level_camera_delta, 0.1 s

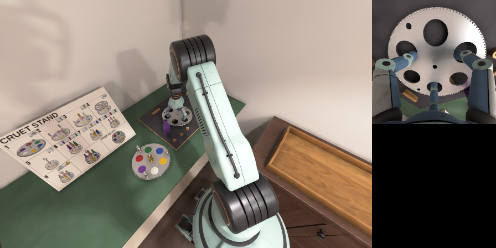R -56 679 618, 0 100 0, -19 0 -98, 77, tips 0 -45 146, 42 25 146, -40 23 146. Base. Camera 1504, 0 78 62, 100 0 0

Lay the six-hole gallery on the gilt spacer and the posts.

R500500500500500500485t500509498i487492498m507496499 B500500500
